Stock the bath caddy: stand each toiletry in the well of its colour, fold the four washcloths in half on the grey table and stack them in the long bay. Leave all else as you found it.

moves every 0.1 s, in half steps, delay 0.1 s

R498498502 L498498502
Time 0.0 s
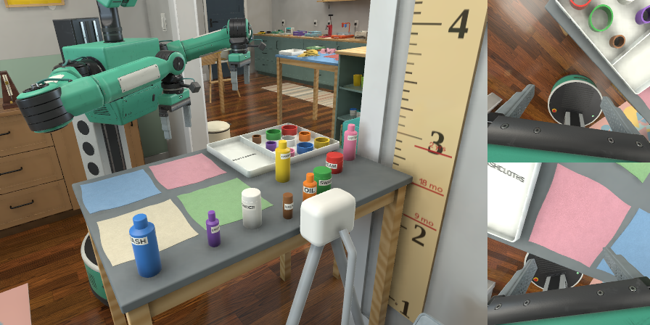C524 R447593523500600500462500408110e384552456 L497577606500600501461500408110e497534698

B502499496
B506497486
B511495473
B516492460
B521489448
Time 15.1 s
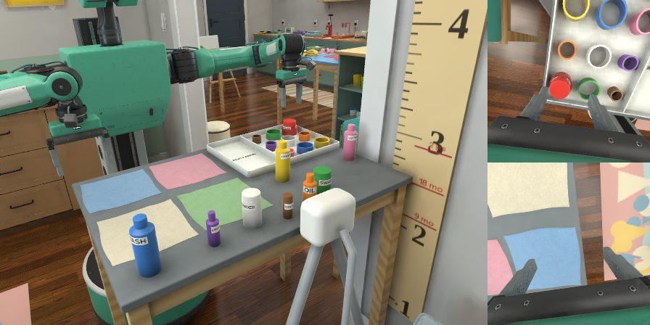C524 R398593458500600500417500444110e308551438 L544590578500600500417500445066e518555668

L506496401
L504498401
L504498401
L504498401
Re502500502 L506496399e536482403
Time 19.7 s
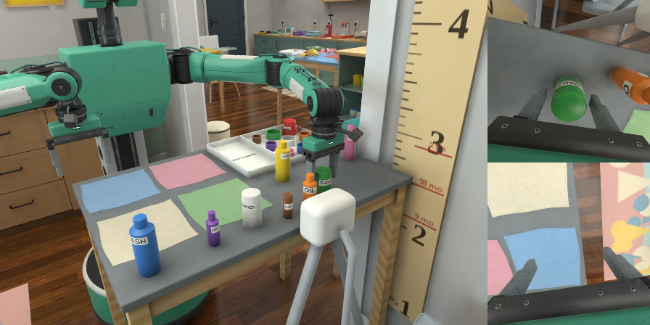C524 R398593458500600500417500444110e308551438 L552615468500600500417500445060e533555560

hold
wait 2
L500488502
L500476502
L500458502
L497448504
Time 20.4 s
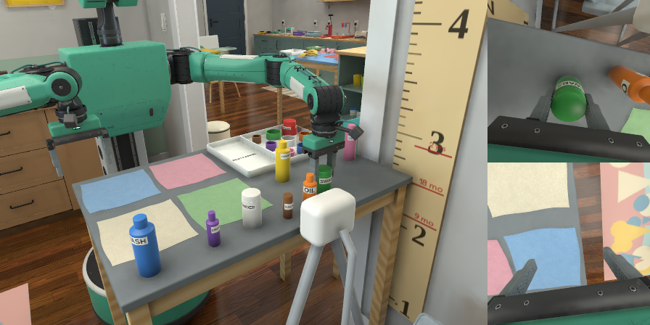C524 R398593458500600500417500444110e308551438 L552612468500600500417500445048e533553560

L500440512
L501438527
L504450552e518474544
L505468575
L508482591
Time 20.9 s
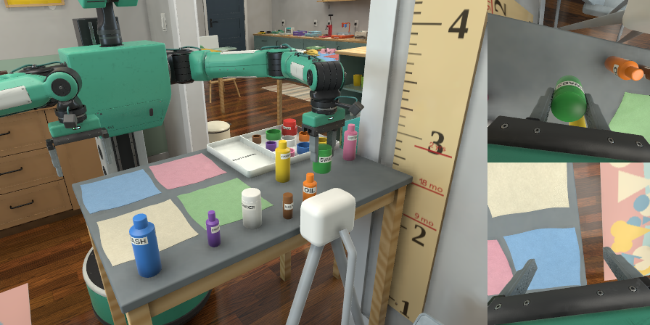C524 R398593458500600500417500444110e308551438 L553599474500600500417500445048e535548566

L507492597
L502496598
L497498597
L490498598e510500590
L484498597
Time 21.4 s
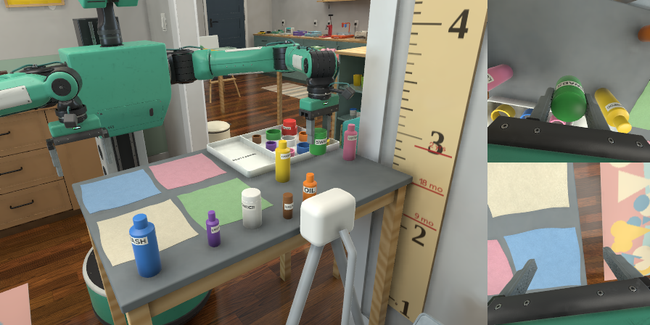C524 R398593458500600500417500444110e308551438 L554597499501600500417500445048e541548592

L477498595
L471498594
L467500593
L463500592
L463500592
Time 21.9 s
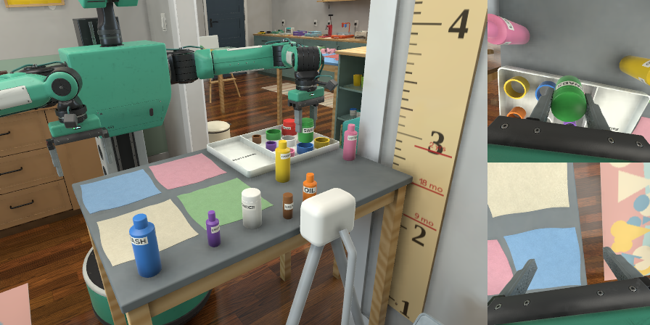C524 R398593458500600500417500444110e308551438 L548596524501600500417500445048e541549617

L463498592
L463498592
L461498592
L461498592
L463498590
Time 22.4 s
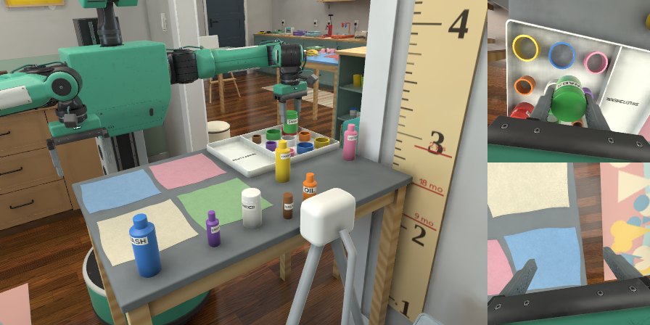C524 R398593458500600500417500444110e308551438 L538596548501600500417500445048e535552641

L463500590
L464500589
Re502500498 L467504581e448514573
Re502508498 L472510570e451516561
L481524543
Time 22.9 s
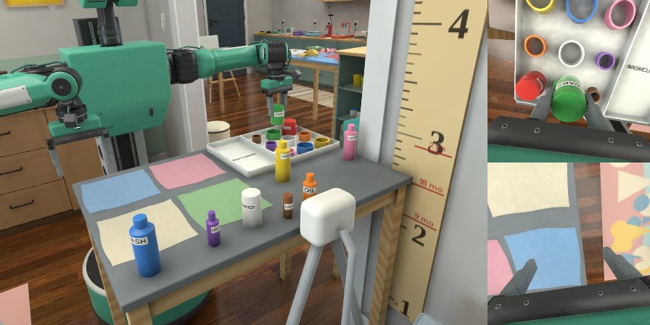C524 R398593459500600500417500444110e308551438 L529597572500600500417500445048e521554664

L490534518
L497534505
L498522502
L498510502
hold
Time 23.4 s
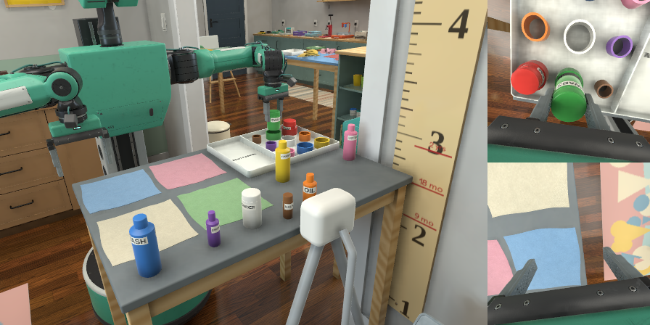C524 R398593458500600500417500444110e308552438 L527605578500600501417500445048e516555670

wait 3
L498498500
hold
L498498500
hold
hold
L496506499
L496514501
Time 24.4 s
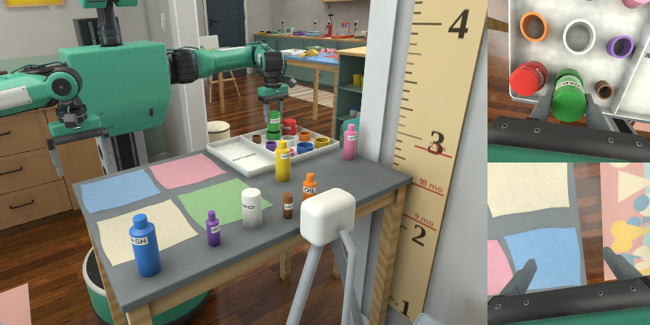C524 R398593458500600500417500444110e308552438 L527605577500600500417500445048e516555670

L498518502
L498520502
L498520502
L498518502
L498518500
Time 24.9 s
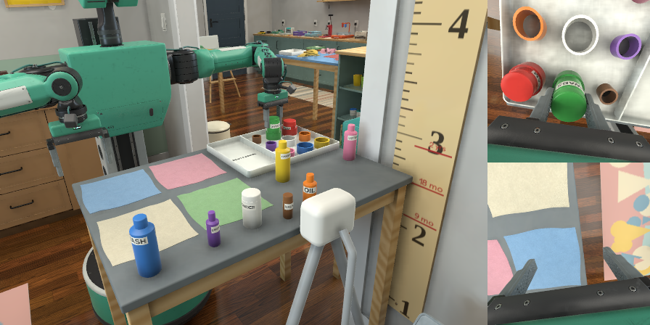C524 R398593458500600500417500444110e308552438 L527611577500600500417500445048e516555670

L498516502
L498508502
hold
hold
L498500500500500500513
hold
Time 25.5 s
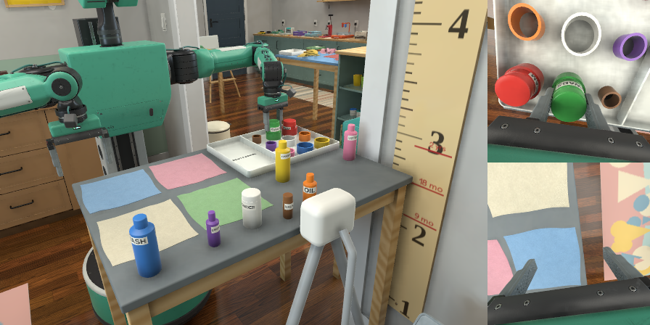C524 R398593458500600500417500444110e308552438 L527614577500600500417500445048e516555670

hold
hold
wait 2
L500486502
L500472502
L498456502
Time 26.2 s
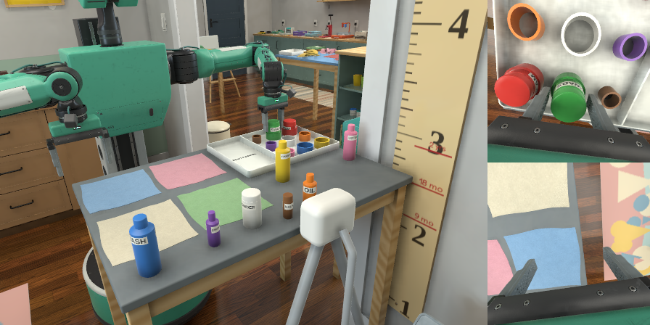C524 R398593458500600500417500444110e308552438 L527613577500600500417500445061e516555670

L496446499
L496436497
L498430491
L499430475
L499438453500500500497
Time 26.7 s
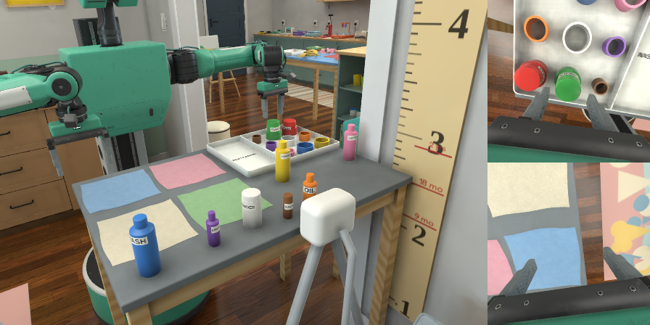C524 R398593458500600500417500444110e308552438 L526598577500600500417500445061e518555669

L499460426
L496480407
L496492397
L497496395e550480394
L497498395e542476394
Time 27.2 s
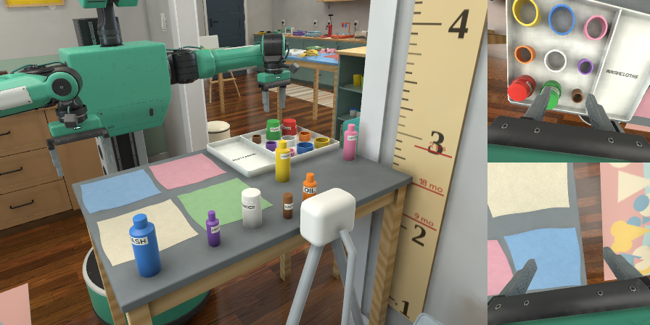C524 R398593458500600500417500444110e308552438 L527589556500600500417500445058e532552647

L497498395498500500497
L497498393
L497498393498500500497
L497498395
L497498395e508490389
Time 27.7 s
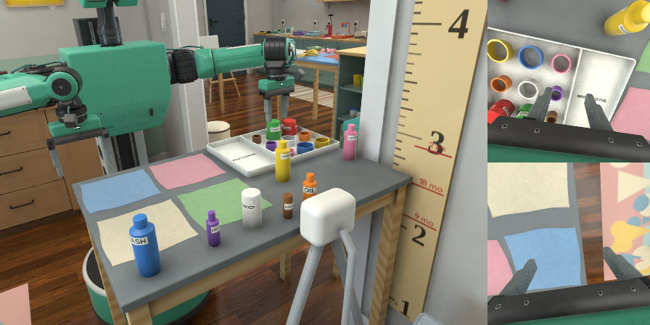C524 R398593458500600500417500444110e308552438 L526589527500600500417500445054e541547619

L497498395e502488390
L499498396498500500497e496488391
L499498396e490492396
L499498396e485494395
L499498396e479496394
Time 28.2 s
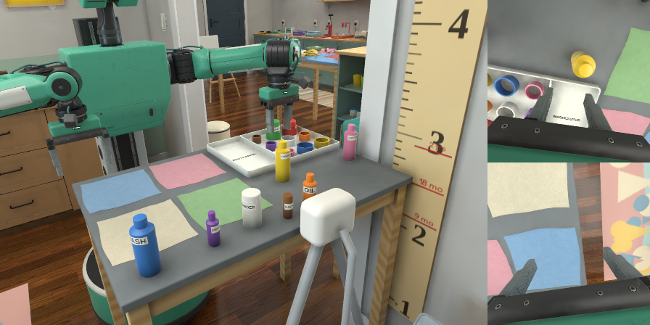C524 R398593458500600500417500444110e308552438 L526589499499600500417500445051e541545590

L499498396e472496394
L499500396e466496395
L501498396498500498496
L501498396
L500498398
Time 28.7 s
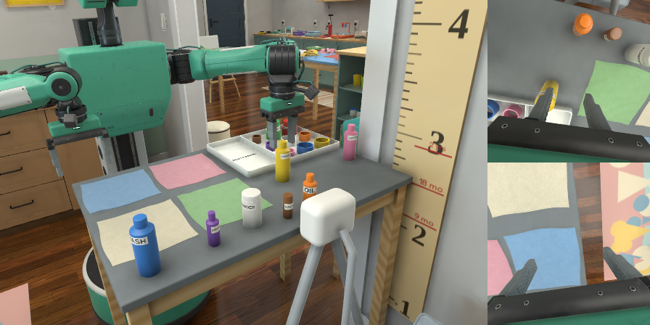C524 R398593458500600500417500444110e308552438 L526589470499600500417500444047e533543563

L500500398
L499504404
L501522425
L503540447
L506550471e466520458
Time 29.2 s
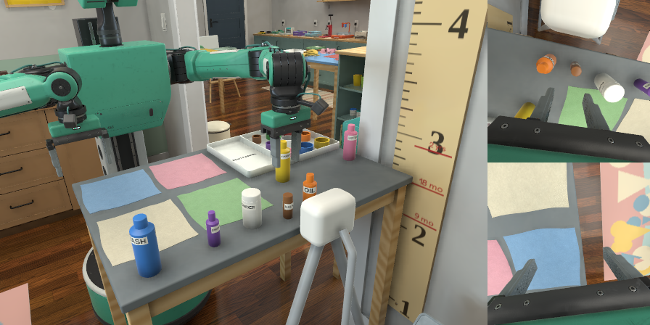C524 R398593458500600500417500444110e308552438 L525591444499600500417500445047e517544537

L505548487
L503538495
L502526498
L502510500
hold
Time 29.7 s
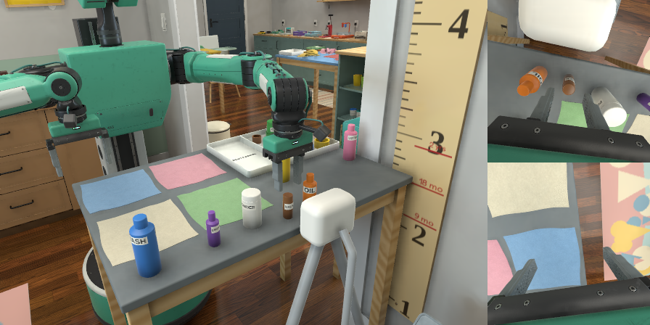C524 R398593458500600500417500444110e308552438 L526603439500600500417500445047e512549532

hold
hold
hold
L501500506
hold
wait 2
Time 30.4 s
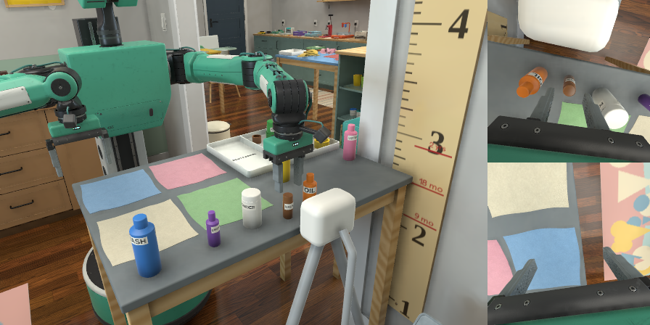C524 R398593458500600500417500444110e308552438 L526603439500600500417500445047e513550532

L500506502500500500497
L498518502
L498528502
L500532502
L500532502
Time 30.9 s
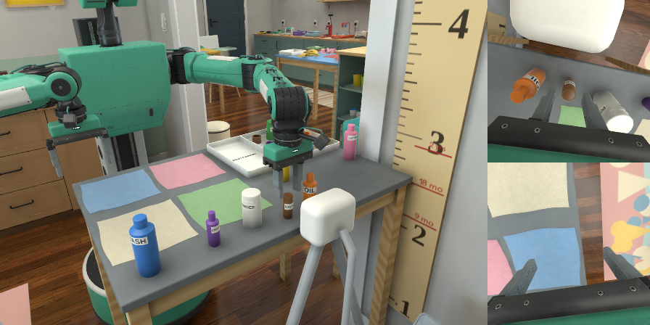C524 R398593458500600500417500444110e308552438 L526609439500600500417500445044e512553532

L499530504
L499526504
L499518504
L500508502
hold
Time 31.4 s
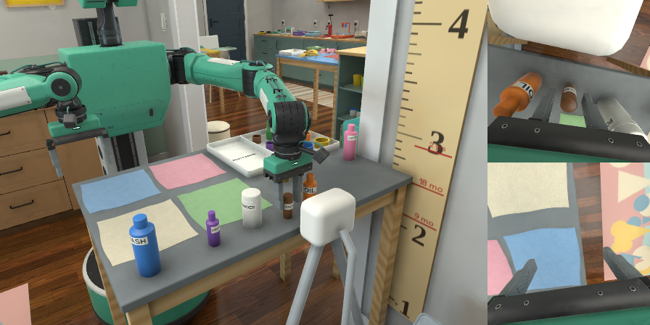C524 R398593458500600500417500444110e308552438 L526615439500600500417500445044e512556532

hold
hold
L499498504500500500469
hold
hold
hold
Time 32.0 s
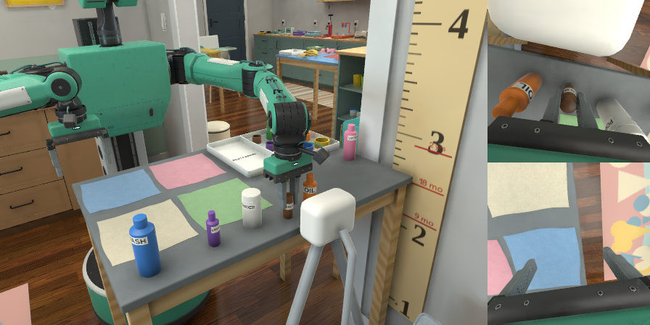C524 R398593458500600500417500444110e308552438 L526615439500600500417500445024e512556532

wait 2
L499488504
L499474504
L499456504
L499444506
L493436515e506466509
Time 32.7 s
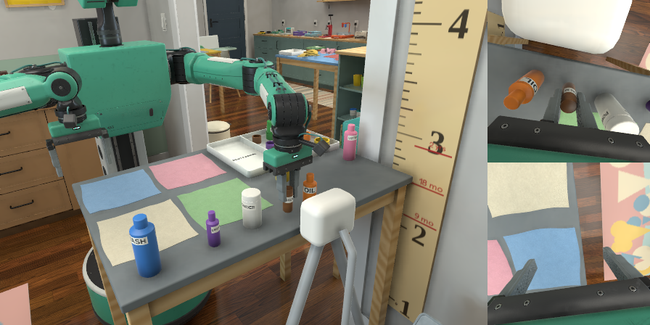C524 R398593458500600500417500444110e308552438 L526609439500600500417500445024e513554532

L486438530e520462520
L475454554
L464474576
L457490589
L455496593
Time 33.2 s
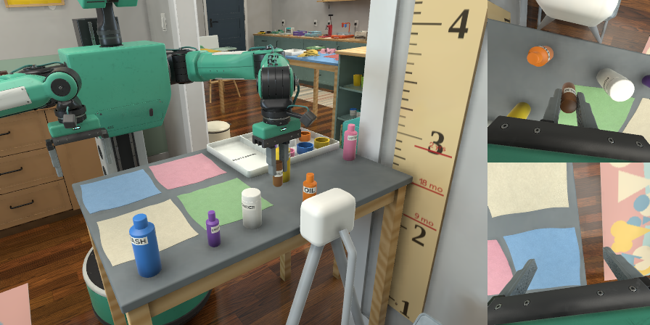C524 R398593458500600500417500444110e308552438 L519597451501600499417500445024e522547543

L452500594e543504570
L454500595e537502569
L456498595e532500566
L460500596e528502565
L466498597e526502571
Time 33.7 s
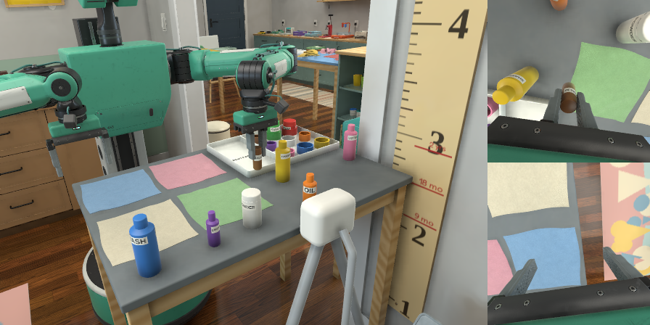C524 R398593458500600500417500444110e308552438 L507597479501600499417500445024e536547568

L473500601502500502500e523504570
L481498602e523504580
L488500602e520504584
L495500603
L504500603
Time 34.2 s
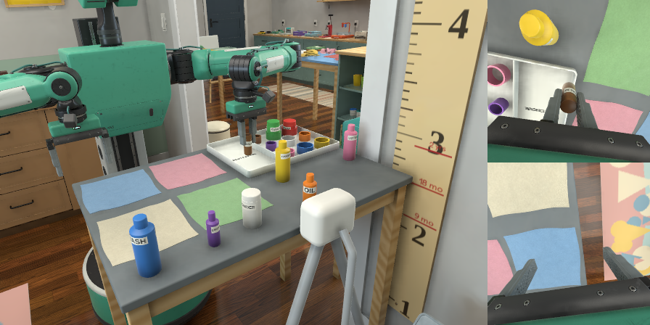C524 R398593458500600500417500444110e308552438 L502597503500600499417500445024e540547585

L510498602
L512498602
L512500602
L512500602
L514498603
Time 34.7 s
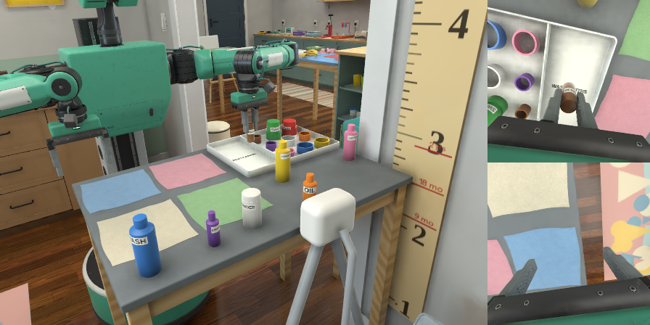C524 R398593458500600500417500444110e308552438 L505597530500600499417500445024e542549613

L514498601
L514498601
L512500600
L511500594
L510504582
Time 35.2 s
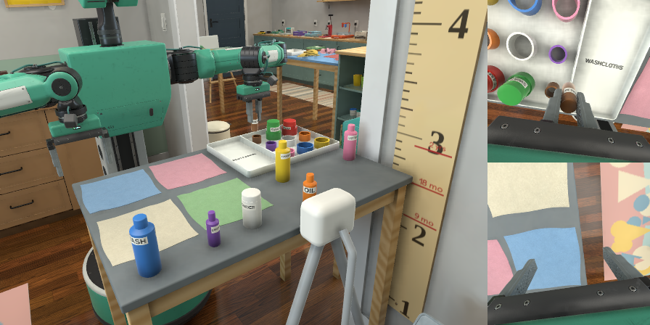C524 R398593458500600500417500444110e308552438 L509597557500600500417500445024e534552644

L507518557
L502534531
L500534512
L500524502
L498512502
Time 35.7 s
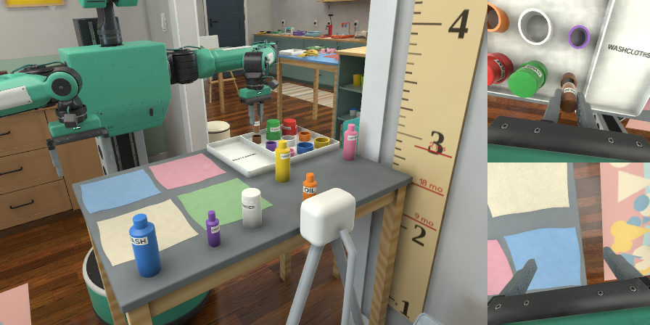C524 R398593458500600500417500444110e308552438 L510604567500600500417500445024e525553659

hold
hold
hold
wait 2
L498498498
hold
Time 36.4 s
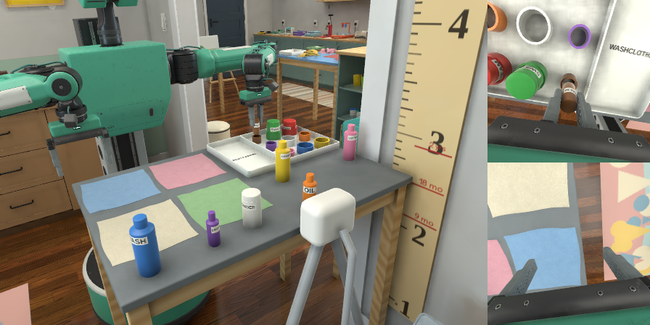C524 R398593458500600500417500444110e308552438 L510605567500600500417500445024e525554659

hold
hold
L498506502
L498514502
L498518502
L500520502
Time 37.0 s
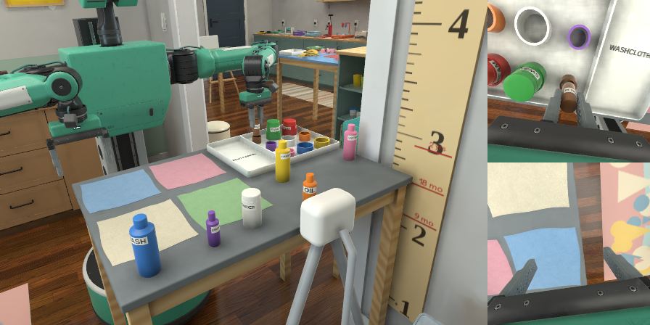C524 R398593458500600500417500444110e308552438 L510607567500600500417500445024e525554659

L500520502
L498520502
L498518500
L498514500
L498508502
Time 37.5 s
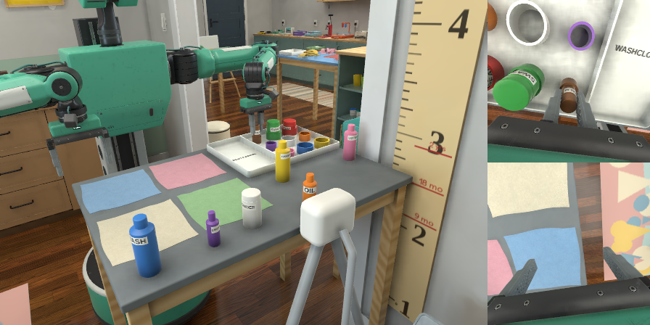C524 R398593458500600500417500444110e308552438 L510613567500600500417500445024e525554659

hold
hold
L498500502500500500513
hold
hold
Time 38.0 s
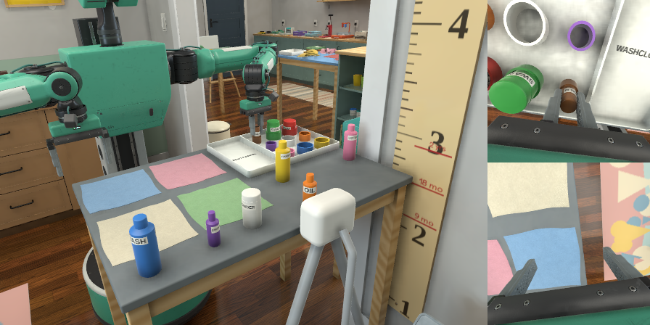C524 R398593458500600500417500444110e308552438 L510614567500600500417500445037e525554659

hold
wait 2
L500486500
L500474500
L498460502
L496448499
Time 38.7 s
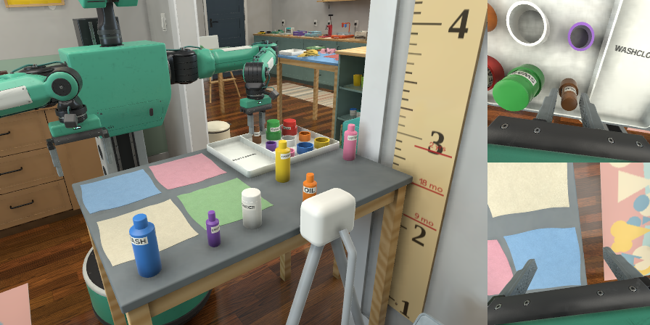C524 R398593458500600500417500444110e308552438 L510611567500600500417500445037e525554659

L495438493
L496436481
L491448453498502500500
Re502500502 L484464427496504497503e547486411
L480482408496506497500e548482393
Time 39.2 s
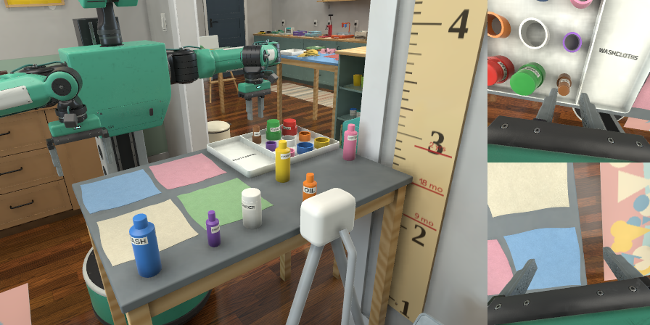C524 R398593459500600500417500444110e308552438 L509596560500600499416500445038e532552647

L479492402496506497500e545480389
L480496400496506497500e538484385
L477496401495506497500e529490388
L477498401e522492390
L480496400494504499504
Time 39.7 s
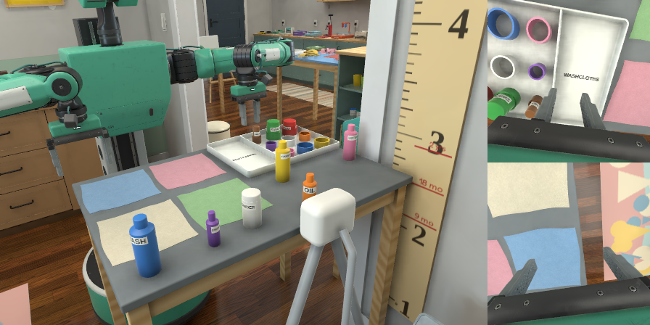C524 R398593458500600500417500444110e308552438 L504594533503600496414500450040e541548617

L480496400495506497500
L479496402495506497500
L479496402495506497500
L480496400495506497500
L480496400494506499500e486492407
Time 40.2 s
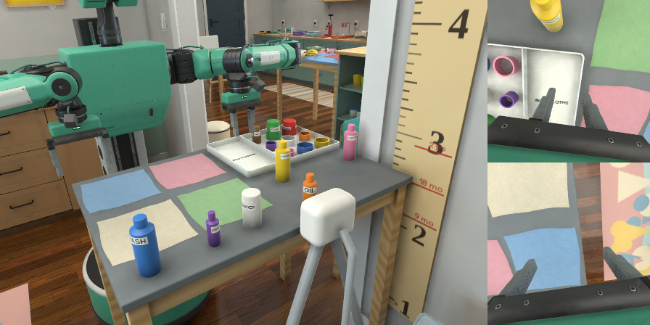C524 R398593458500600500417500444110e308552438 L499594506505600492411500454044e541546589

L481498402494506499503
L481498402495504497500
L481498400493504496500
L481496400493506496500
L483498401495506497500
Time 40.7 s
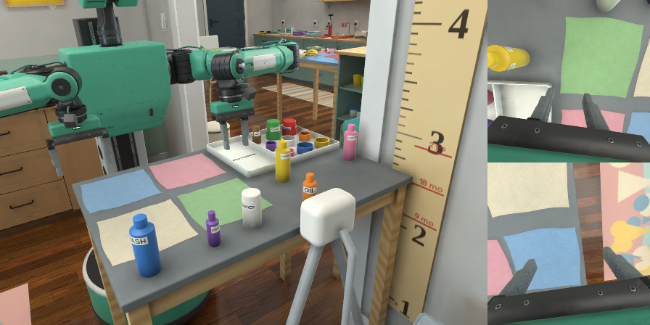C524 R398593458500600500417500444110e308552438 L493594479506599487409500458047e534545565

L483498403494504499500e461494421
L483498403492504498503
L483496401493504496500
L483498401493506496500
L483498401492506498500
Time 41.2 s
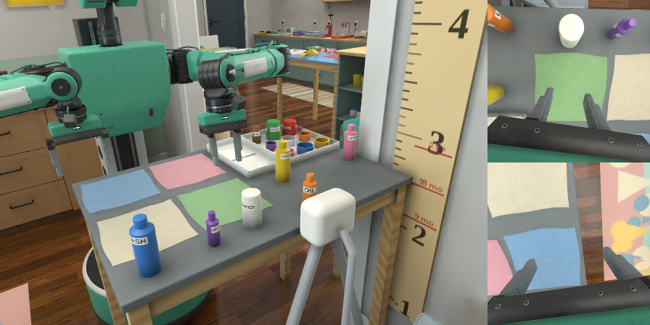C524 R398593458500600500417500444110e308552438 L489593454507598483408500462050e525545548

L485498401492504498500
L485498401493504496500
L485498403495504497503e425498430
L485498411495504497500
L489498424495504497500
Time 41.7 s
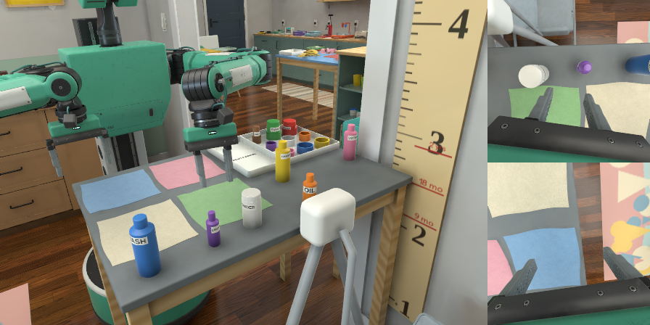C524 R398593458500600500417500444110e308552438 L484594424508597479406500466053e504545525

L493512443494504499500
L499526463
L504528482
L502520492
L502508498
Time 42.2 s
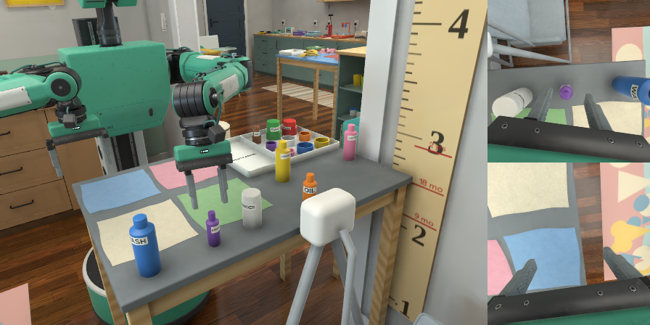C524 R398593458500600500417500444110e308552438 L482598413508597476405500468053e495548518

hold
hold
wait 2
L501498506
hold
hold
